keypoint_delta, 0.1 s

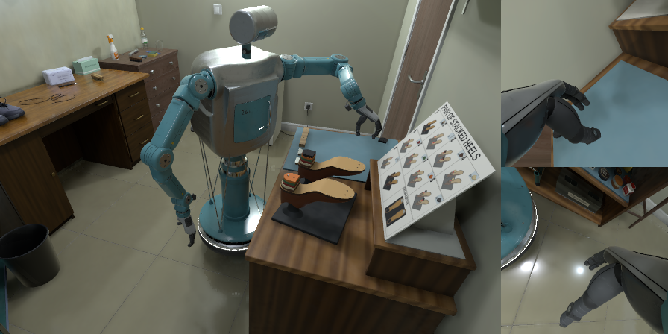R -313 1051 996, -42 86 30, 57 50 -65, 96, tips 15 -12 123, 21 106 124, 4 106 125. L 536 602 1186, 0 100 -1, -96 1 28, 50, tips 15 -14 125, 24 -79 126, 7 -79 125. Base. Camera 1476, 0 55 83, 100 -1 0

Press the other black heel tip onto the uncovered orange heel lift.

R500500500t500500500i500500500m500500500 L539513538493500477508500524t500500500i500500500m500500500 B500500500
